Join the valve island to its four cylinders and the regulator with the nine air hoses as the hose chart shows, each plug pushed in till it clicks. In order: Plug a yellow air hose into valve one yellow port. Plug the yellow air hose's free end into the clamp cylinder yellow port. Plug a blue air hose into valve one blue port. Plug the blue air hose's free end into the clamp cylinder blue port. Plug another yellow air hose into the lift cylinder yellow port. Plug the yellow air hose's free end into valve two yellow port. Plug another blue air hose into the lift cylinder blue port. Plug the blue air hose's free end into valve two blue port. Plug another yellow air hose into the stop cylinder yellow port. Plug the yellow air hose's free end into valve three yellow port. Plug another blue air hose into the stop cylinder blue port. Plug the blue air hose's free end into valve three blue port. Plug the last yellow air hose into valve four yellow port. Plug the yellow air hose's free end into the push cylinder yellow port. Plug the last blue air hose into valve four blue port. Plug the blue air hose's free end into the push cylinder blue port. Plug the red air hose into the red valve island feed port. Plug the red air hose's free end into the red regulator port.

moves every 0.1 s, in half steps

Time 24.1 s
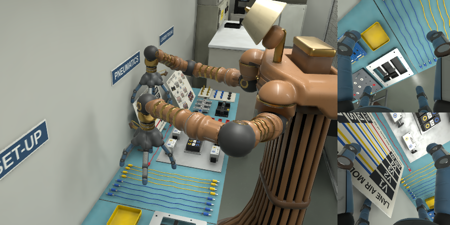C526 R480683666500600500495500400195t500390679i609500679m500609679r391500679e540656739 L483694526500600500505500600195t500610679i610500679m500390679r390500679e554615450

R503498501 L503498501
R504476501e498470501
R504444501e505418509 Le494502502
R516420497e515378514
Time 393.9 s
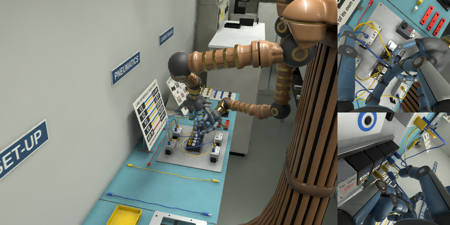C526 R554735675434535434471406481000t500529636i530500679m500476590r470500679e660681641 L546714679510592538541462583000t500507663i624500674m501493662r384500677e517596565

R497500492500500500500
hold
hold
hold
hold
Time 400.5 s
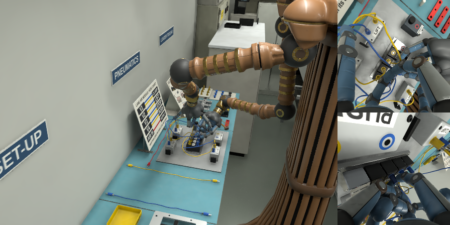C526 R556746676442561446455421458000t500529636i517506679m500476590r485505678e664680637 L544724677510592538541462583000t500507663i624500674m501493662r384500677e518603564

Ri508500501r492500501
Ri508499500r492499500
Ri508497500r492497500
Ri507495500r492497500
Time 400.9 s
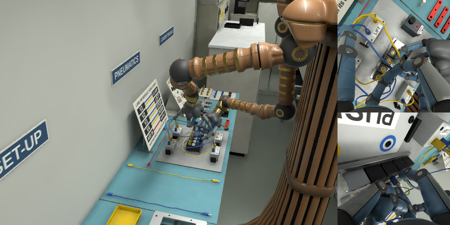C526 R556746676442562446455421458000t500529636i527504680m500476590r475503679e665680637 L543724677510592538541462583000t500507663i624500674m501493662r384500677e518603564

Ri504496499r494497500
hold
hold
Ri501499500
hold
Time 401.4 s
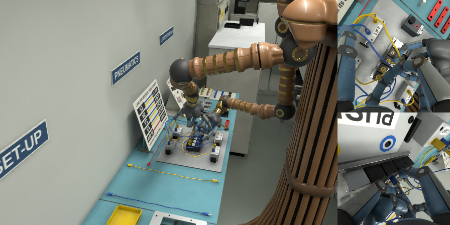C526 R556746676442562446455421458000t500529636i529501679m500476590r470501679e665680637 L543724677510592538541462583000t500507663i624500674m501493662r384500677e518603564

hold
R510490505 L513502487500492496500
R519478516 L525504475497482492500
R528470523 L534508464496476490500
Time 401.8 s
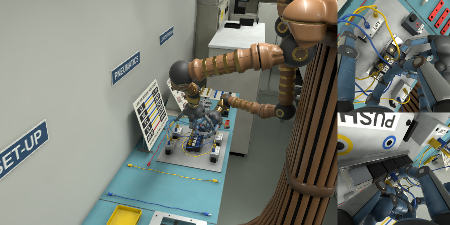C526 R559743678442562447455421458000t500529636i530500679m500476590r470501679e665680636 L547725674511592537532461586000t500507663i624500674m501493662r384500677e518605562

R532468525 L538510460498472489500
R530468526 L540510459497470488500
R528468523e489502502 L536508463497472488500
R524474520 L530508469497478492500
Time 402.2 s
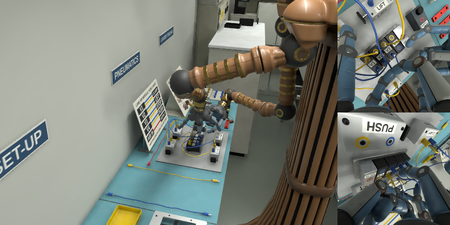C526 R565737684442562447454421458000t500529636i530500679m500476590r470501679e665680636 L554727666511592538509461592000t500507663i624500674m501493662r384500677e518611553

R519480516 L523506476499484494500
R510488508 L515504486e502506492
L506500494499498498500
hold
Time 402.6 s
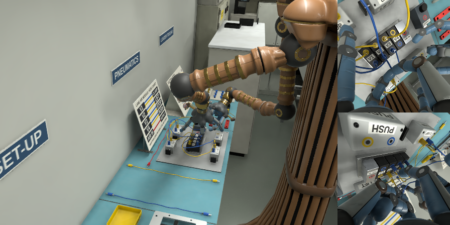C526 R567735686442562446454421458000t500529636i530500679m500476590r470501679e664680636 L557728663511592537503462592000t500507663i624500674m501493662r384500677e519614550

hold
Lt500496496m499509499
Lt500514503m499485510
Lt500528516m499484510
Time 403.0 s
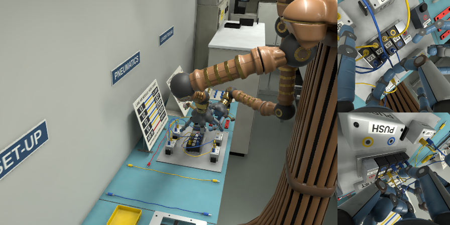C526 R567735686442562446455421458000t500529636i530500679m500476590r470501679e664680636 L557728663511592537504462592007t500515665i624500674m500488668r384500677e519614550

Lt500534519m499485508
Lt500536514m500486505
Lt500540508m500487504
Lt500541503m500487503
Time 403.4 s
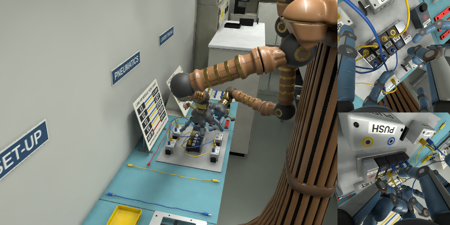C526 R567735686442562446455421458000t500529636i530500679m500476590r470501679e664680636 L557728663511592537504462592077t500566686i624500674m500470676r384500677e519614550

Lt500539498m500486503
Lt500534493m500486503
Lt500528491m500486502
Lt500520493m500487501
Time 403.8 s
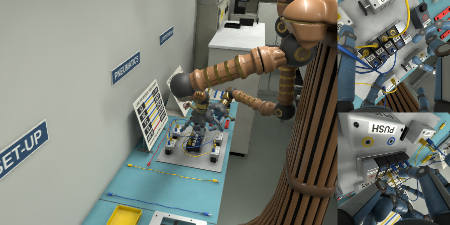C526 R567735686442562446455421458000t500529636i530500679m500476590r470501679e664680636 L557728663511592537504462592138t500610678i624500674m500453679r384500677e519614550

Lt500513495m500490500
Lt500508497
Lm500498500
Lt500500501
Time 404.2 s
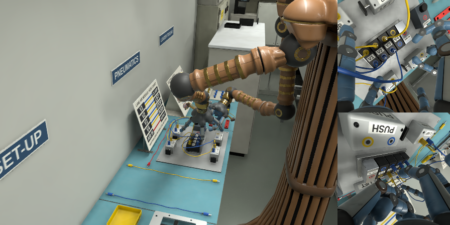C526 R567735686442562446455421458000t500529636i530500679m500476590r470501679e664680636 L557728663511592537504462592156t500621674i624500674m500445679r384500677e519614550

Lt500497501
Lt500496501
Ri509500500r491499500 Lt500497500
hold
Ri519500505r481500505
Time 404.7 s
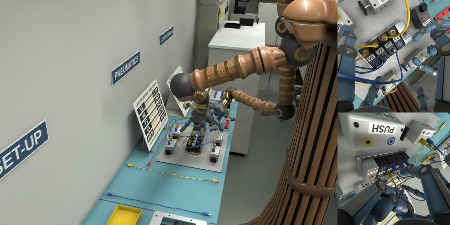C526 R567735686442562446455421458000t500529636i536500679m500476590r464500679e664680636 L557728663511592537504462592151t500616676i624500674m500445679r384500677e519614550

Ri519500505r481500505
Ri520500504r481500504
Ri520500502r480500502
Ri520500501r480500501
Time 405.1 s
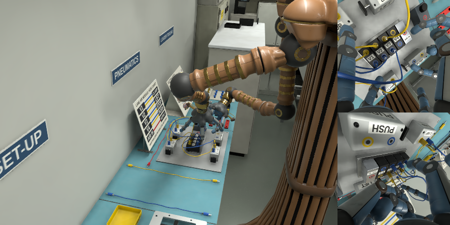C526 R567735686442562446455421458000t500529636i560500684m500476590r441500684e664680636 L557728663511592537504462592151t500616676i624500674m500445679r384500677e519614550

Ri520500500r480500500
Ri520500499r480500499
Ri519500498r481500498
Ri517500497r483500497
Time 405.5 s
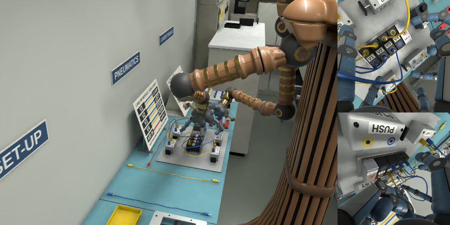C526 R567735686442562446455421458000t500529636i585500684m500476590r415500684e664680636 L557728663511592537504462592151t500616676i624500674m500445679r384500677e519614550

Ri514500496r485500496
Ri512500496r487500496
R504496500r492500497 L503496498
R516482511 L503470498
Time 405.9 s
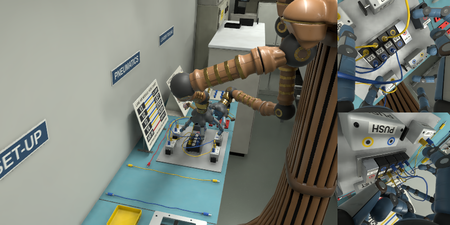C526 R567735686442562446455421458000t500529636i600500680m500476590r399500680e664680636 L557728663511592537504462592151t500616676i624500674m500445679r384500677e519614550

R533464527 L501440497
R545452538 L501416497
R551444544 L502406496
R552440546 L502400499e478436495
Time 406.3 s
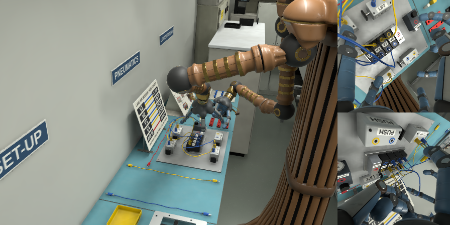C526 R576725694442562447454421458000t500529636i602500679m500476590r398500679e664680638 L557712663510592538504462592151t500616676i624500674m500445679r384500677e515605548

R549438545 L502404499e480436494
R535448530 L502428499e486452497
R517462513 L502456499
R509470504 L501472497
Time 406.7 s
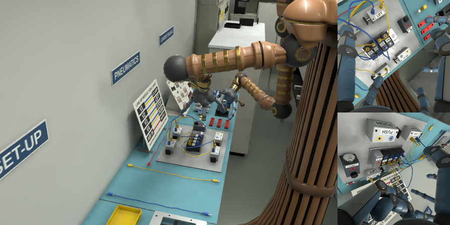C526 R583715701442562447454421458000t500529636i602500679m500476590r398500679e661681641 L557696664510592538504462592151t500616676i624500674m500445679r384500677e512594547

R508470505e505500516 L502474496
R509468504e515498521 L502474496
R508468502e518498522 L501476497
R507462503e521498522 L501484497
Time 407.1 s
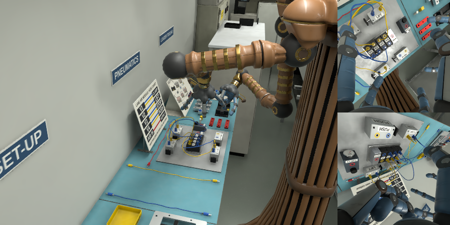C526 R585708702443562446454422458000t500529636i602500679m500476590r398500679e664681644 L556691663511592538504462592151t500616676i624500674m500445679r384500677e511591546

R503456501e521498522
R501452497e519498523
R501452497e519498523
R501448497e519498526
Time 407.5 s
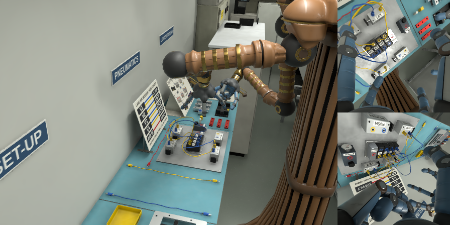C526 R585698703443562447454422458000t500529636i602500679m500476590r398500679e669680649 L556690663511592537504462592151t500616676i624500674m500445679r384500677e511591546

R502444496e518496529
R502456496e511498521 L503498498
Re502500511
hold
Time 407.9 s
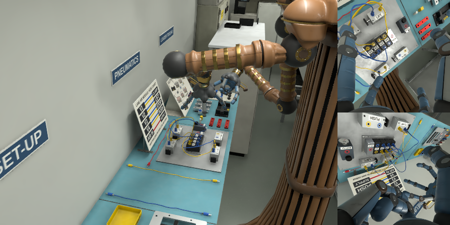C526 R585690702443562446454422458000t500529636i602500679m500476590r398500679e673680653 L557690663511592537504462592151t500616676i624500674m500445679r384500677e511591546

hold
hold
hold
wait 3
R502498496i492500501r509500501
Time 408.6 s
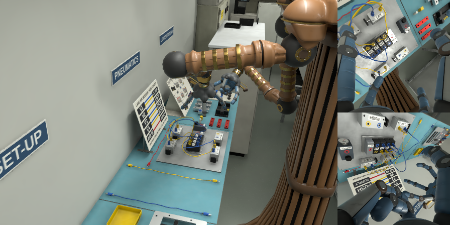C526 R585690703442562446455421458000t500529636i601500679m500476590r398500679e673680653 L557690663511592537504462592151t500616676i624500674m500445679r384500677e511591546

Ri480500504r520500504
Ri480500503r520500503
Ri480500502r520500502
Ri480500501r520500501
